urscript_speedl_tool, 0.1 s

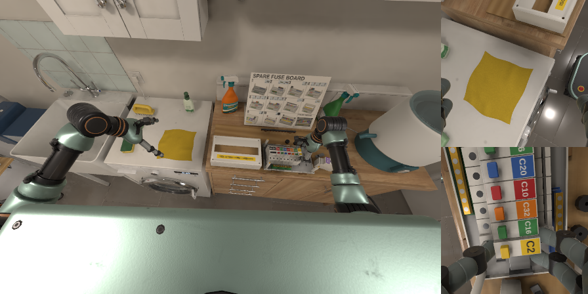R 408 671 339, 0 100 2, 15 -2 99, 36, tips 0 -26 145, 12 31 147, -12 24 146. L -259 503 326, 33 88 34, 29 25 -92, 126, tips 0 75 145, 12 -74 147, -12 -74 147. Base. Camera 760, 0 87 49, 100 0 0

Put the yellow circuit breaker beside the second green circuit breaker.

speedl(in_tool([0.003, -0.011, 0.050, 0.00, 0.00, 0.00]), a=5) # right
rq_move(212) # right
set_thumb([0.000, 0.000, 0.000]) # right
set_index([0.000, 0.000, 0.000]) # right
set_middle([0.000, 0.000, 0.000]) # right
speedl(in_tool([-0.003, 0.000, -0.001, 0.00, 0.00, 0.00]), a=5) # left
rq_move(0) # left
set_thumb([0.000, 0.000, 0.000]) # left
set_index([0.000, 0.000, 0.000]) # left
set_middle([0.000, 0.000, 0.000]) # left
set_base([0.000, 0.000, 0.00])
